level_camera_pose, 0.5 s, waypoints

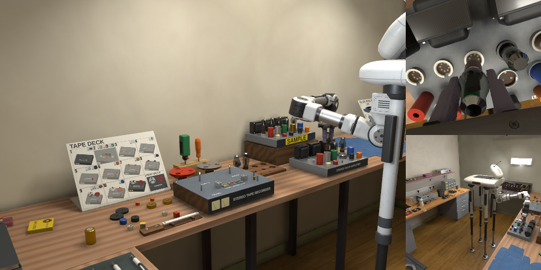R 671 461 1953, -1 100 0, 87 1 49, 36. Base. Camera 610, -1 21 98, 100 3 0
R668615738499600500587501549036 B500500500

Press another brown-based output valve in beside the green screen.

R668621738499600500587501548000
